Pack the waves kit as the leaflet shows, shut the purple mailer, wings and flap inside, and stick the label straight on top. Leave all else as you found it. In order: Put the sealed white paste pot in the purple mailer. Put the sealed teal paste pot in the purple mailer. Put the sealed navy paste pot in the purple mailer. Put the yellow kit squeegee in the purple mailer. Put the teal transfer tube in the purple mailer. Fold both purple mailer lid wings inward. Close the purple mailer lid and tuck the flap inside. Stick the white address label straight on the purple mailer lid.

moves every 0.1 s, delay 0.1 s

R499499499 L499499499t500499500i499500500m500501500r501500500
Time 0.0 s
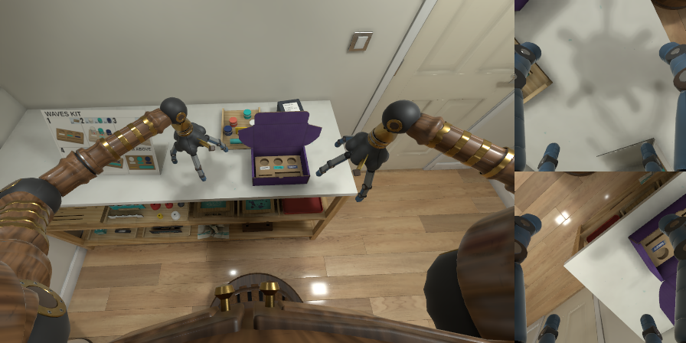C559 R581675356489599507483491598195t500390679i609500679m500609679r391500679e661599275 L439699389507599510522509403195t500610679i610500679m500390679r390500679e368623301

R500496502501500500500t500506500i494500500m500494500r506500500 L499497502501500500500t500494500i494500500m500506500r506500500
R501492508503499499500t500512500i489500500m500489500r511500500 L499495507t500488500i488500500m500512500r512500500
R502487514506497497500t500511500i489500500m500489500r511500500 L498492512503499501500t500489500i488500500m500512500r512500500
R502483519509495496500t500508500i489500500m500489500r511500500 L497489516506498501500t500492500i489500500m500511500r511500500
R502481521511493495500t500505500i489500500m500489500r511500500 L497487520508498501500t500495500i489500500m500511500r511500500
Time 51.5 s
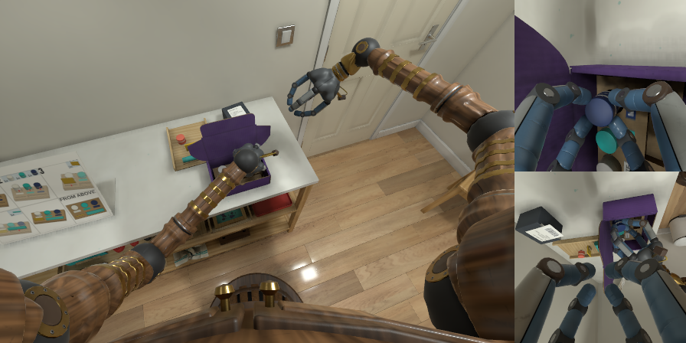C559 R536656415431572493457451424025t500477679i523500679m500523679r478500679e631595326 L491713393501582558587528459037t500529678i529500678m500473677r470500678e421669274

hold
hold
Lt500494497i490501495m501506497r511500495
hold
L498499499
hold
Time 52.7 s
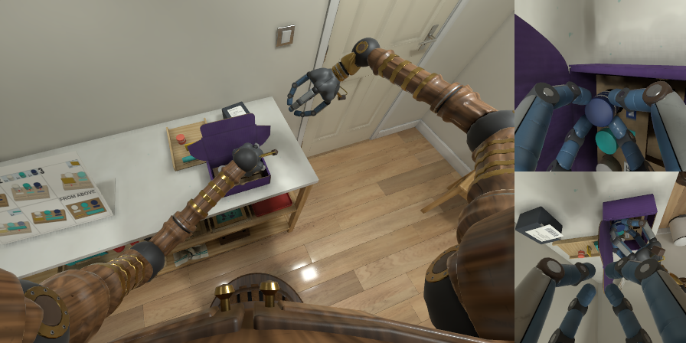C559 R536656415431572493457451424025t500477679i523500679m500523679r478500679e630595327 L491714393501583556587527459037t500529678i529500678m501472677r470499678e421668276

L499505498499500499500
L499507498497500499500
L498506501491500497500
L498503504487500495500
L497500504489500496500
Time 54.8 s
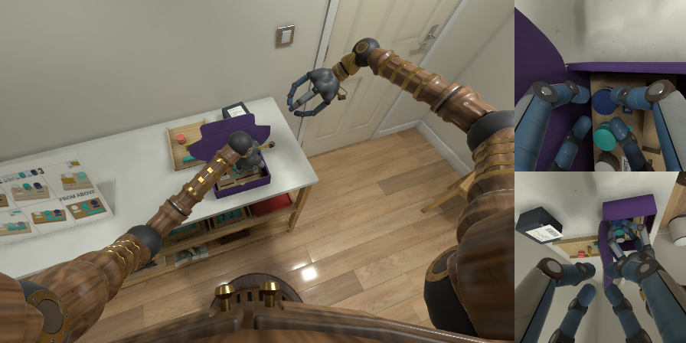C559 R536656415431572493457451424025t500477679i523500679m500523679r478500679e630595326 L489712392506591540588515455043t500532679i532500679m500469678r467500678e418663285

L464476475500500498500t500495500i494500500m500505500r505500500e496513466
L460481475499501497500t500496500i494500500m500505500r505500500e509517457
L457486477498502497500t500496499i495500498m500505498r504500498e523518455
L455490478498502497500t500499500i498500500m500502500r501500500e526514460
L452494478498501497500t500499500i499500500r501500500e521510467
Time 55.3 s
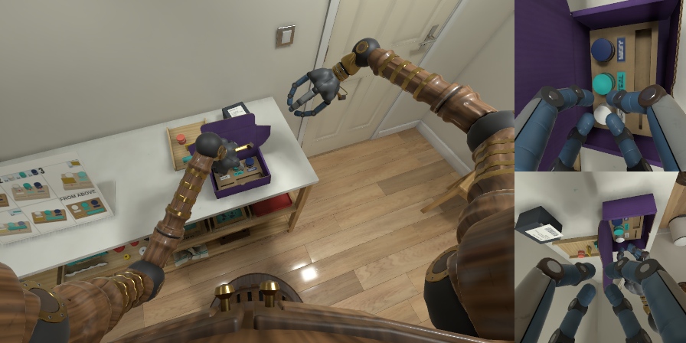C559 R536656415431572493457451424025t500477679i523500679m500523679r478500679e631595327 L469701381512591540587510452028t500524679i524500678m500476678r476500678e422672264

L449495478497501497500
L447496479497502498500
L447496480496502498500
L446497482496501499500
L445498486495501500500
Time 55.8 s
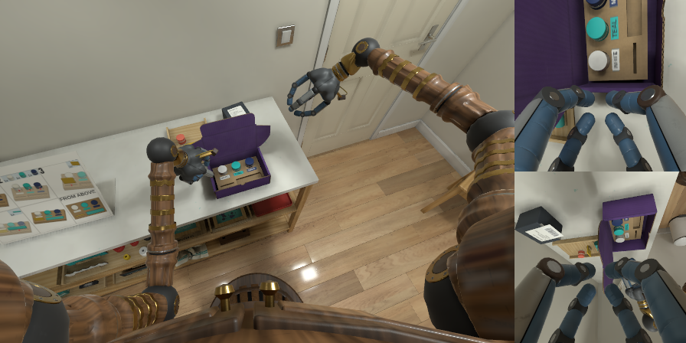C559 R536656415431572493457451424025t500477679i523500679m500523679r478500679e630595327 L441697370518592535586502449028t500524679i524500679m500476679r476500679e433676250

L446500491494500500500e463496509
L445500498494500501500e451492513
L451502508494500502500e444488519
L461503520494500502500e442483527
L472504532494499502500e445478536
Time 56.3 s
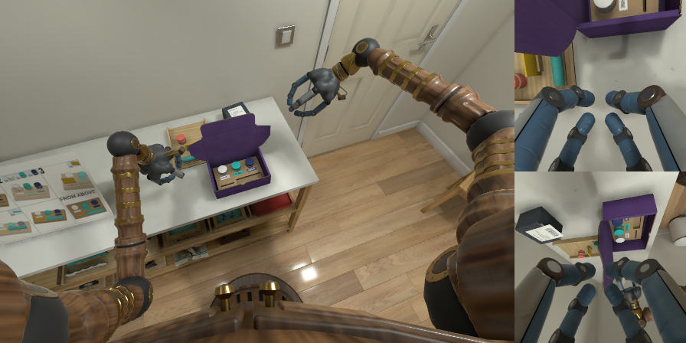C559 R536656415431572493457451424025t500477679i523500679m500523679r478500679e631595327 L414698370517595526586499448028t500524679i524500679m500476679r476500679e416673254

L482504541494498503500e452472546
L491505547494498504500e462468554
L498505552494498505500e474465561
L505506553493497505500e486462566
L512506553493497505500e499460568
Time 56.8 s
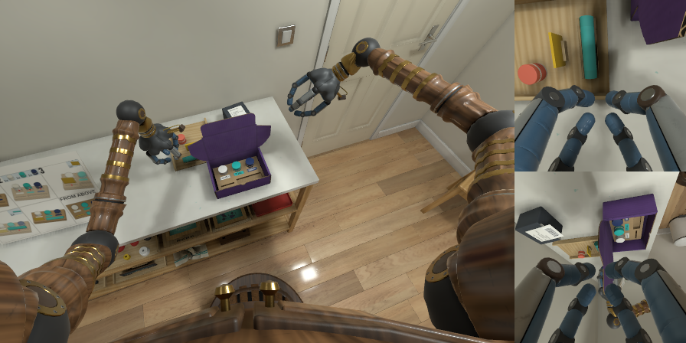C559 R536656415431572493457451424025t500477679i523500679m500523679r478500679e631595326 L407702394509599512588498452028t500524679i524500679m500476679r476500679e393657280

L519506548493497506500e512461565
L524506540494497506500e521464558
L524506530496498504500
L520504520499499502500
L513503511
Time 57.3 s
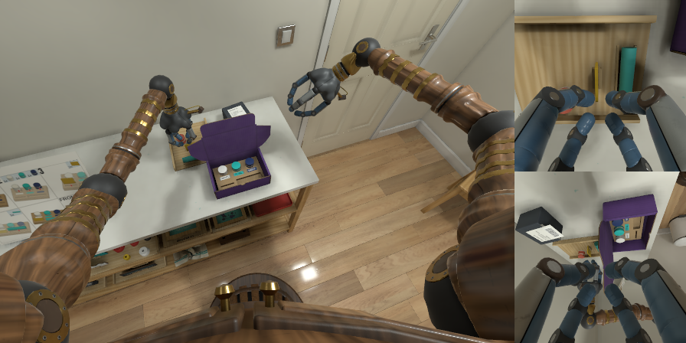C559 R536656414431572493457451424025t500477679i523500679m500523679r478500679e631595325 L418705417500600499590499457028t500524679i524500679m500476679r476500679e400635314

L506502503
hold
hold
hold
hold
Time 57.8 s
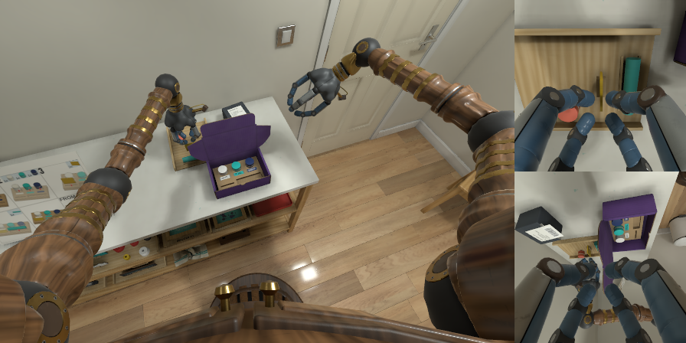C559 R536656415431572493457451424025t500477679i523500679m500523679r478500679e631595326 L420706419500600500590500456028t500524679i524500679m500476679r476500679e401635315

hold
L500500498
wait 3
L499505498
L499511498
L500517498
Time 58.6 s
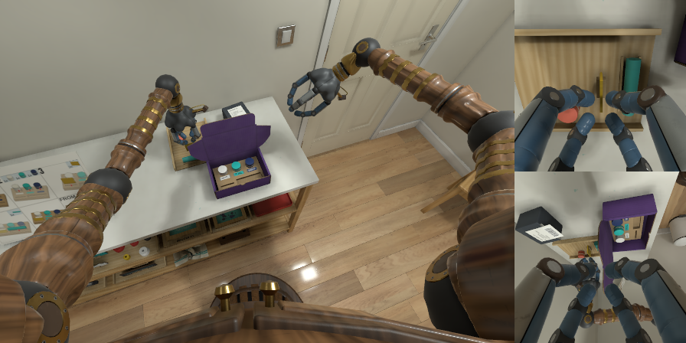C559 R536656415431572493457451424025t500477679i523500679m500523679r478500679e631595326 L420708418500600500590500456028t500524679i524500679m500476679r476500679e402636315

L500520498
L499518497
L499513498
L500506499
L500501499
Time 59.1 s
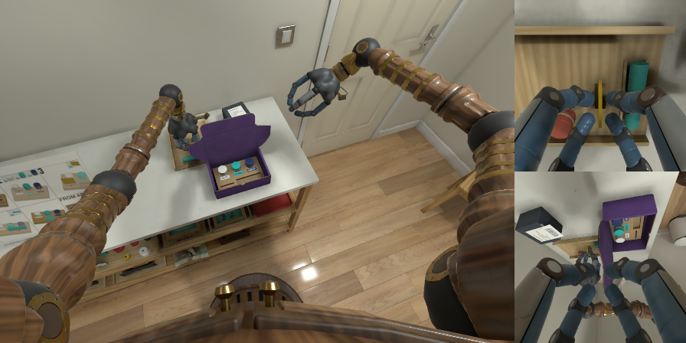C559 R536656415431572493457451424025t500477679i523500679m500523679r478500679e631595326 L419717418500600499590500456028t500524679i524500679m500476679r476500679e404637315

hold
Lt500497500i497500500m500504500r502500500
Lt500495500i495500500m500506500r505500500
Lt500495500i495500500m500506500
Lt500495500i494500500m500506500r505500500
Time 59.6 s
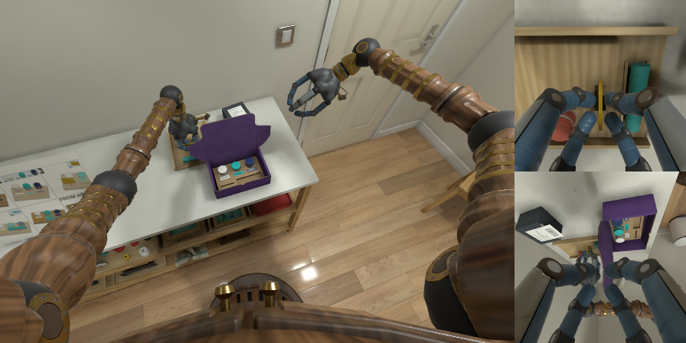C559 R536656415431572493457451424025t500477679i523500679m500523679r478500679e631595326 L420717418500600500590500456021t500520679i521500679m500480680r479500679e404637315

Lt500495500i494500500m500506499r505500500
Lt500495500i494500499m500507499r505500500
Lt500495500i494500499m500506499r505500500
Lt500499499i498500499m500502499r502500499
Lt500496497i494501496m499506496r506500496
Lt500493496i489501494m499510494r510499494
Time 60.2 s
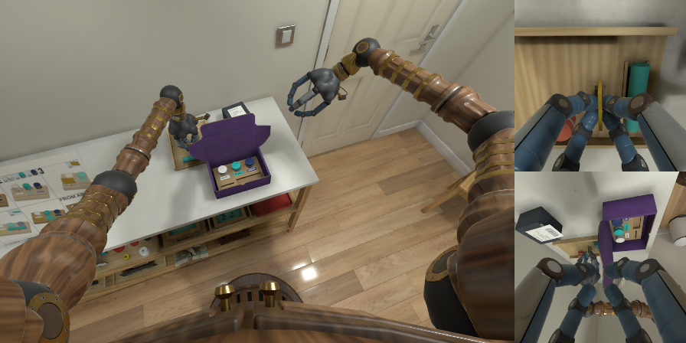C559 R536656415431572493457451424025t500477679i523500679m500523679r478500679e631595326 L420717418500600500590500456009t500515680i515499680m501486680r484500680e404637315

Lt500491495i488501493m499512493r511499493
Lr510498494
Li489502494r509498495
Lt500493496
Lm498512493
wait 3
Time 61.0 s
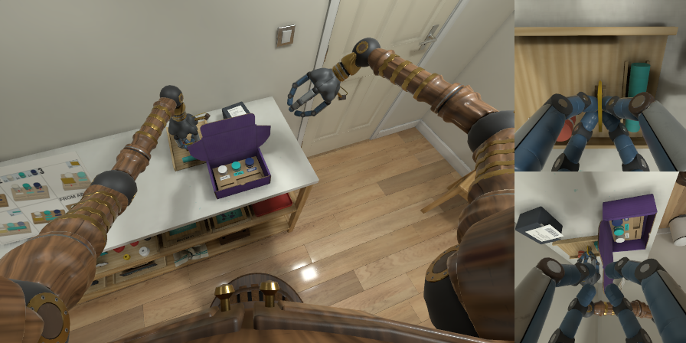C559 R536656415431572493457451424025t500477679i523500679m500523679r478500679e631595326 L420717418500600500590500456007t500513678i513499678m501487678r487501677e404637315

Li489503494r508497496
L499498499
hold
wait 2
L500487498
L499474497i489504494r508496496e493494502
